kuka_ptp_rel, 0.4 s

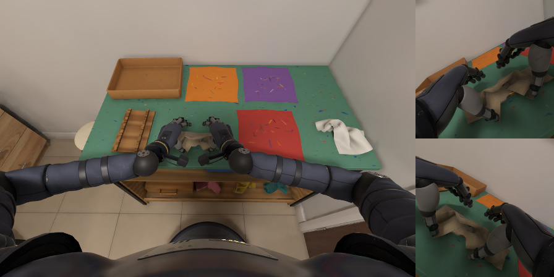R joints 35 33 -78 113 -17 -56 88, 487 0 824, 35 33 -88, 90 15 41, 90, tips 15 -6 125, 21 99 125, 4 99 126, -12 100 122, -27 96 106. L joints 39 48 -83 118 -20 -50 98, 484 84 824, 36 -32 -88, -90 12 -41, 91, tips 15 6 125, 21 -99 126, 4 -99 125, -12 -100 121, -28 -100 105. Torso joints 708. Base. Head 0 58. Camera 119 0 1405, 53 0 -85, 0 -100 0

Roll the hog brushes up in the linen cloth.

R: PTP_REL {A1 -0.17, A2 -0.27, A3 0.19, A4 -1.67, A5 -0.34, A6 1.42, A7 0.34}
R: GRIP(90.0)
L: PTP_REL {A1 -0.28, A2 -0.57, A3 0.22, A4 -1.67, A5 -0.45, A6 1.09, A7 0.35}
L: GRIP(90.5)
